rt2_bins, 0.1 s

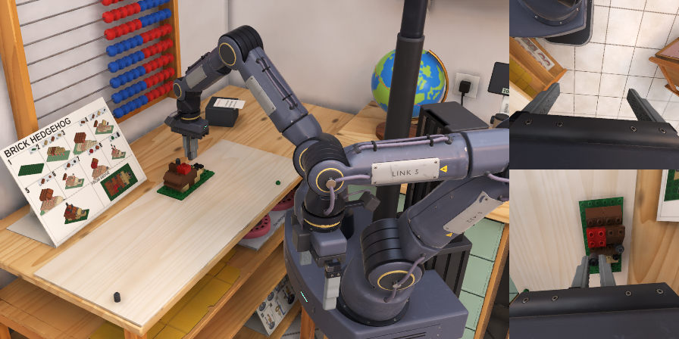R 318 -625 124, 0 0 -100, 72 -70 0, 14. L 241 270 337, 0 0 -100, 0 100 0, 110. Base. Camera 564 1016 1021, -23 -83 -50, -97 26 1

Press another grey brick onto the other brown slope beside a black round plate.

0 128 128 123 128 128 128 254 128 128 128 128 128 128 0 128 128 128
